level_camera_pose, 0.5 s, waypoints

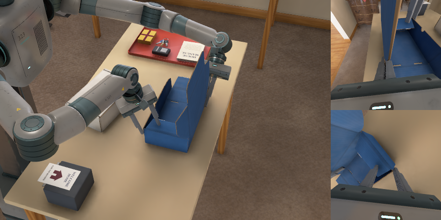R -66 1033 976, 26 96 10, -89 28 -37, 56. L 143 1070 1130, -30 57 -76, -95 -7 31, 3. Base. Camera 1106, -1 70 71, 100 1 0
R483758494526596510411528463056 L536767533470557424405493531003 B500500500

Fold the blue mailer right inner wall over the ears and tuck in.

R482761494510599509429513431055 L535768533474557422405500531000
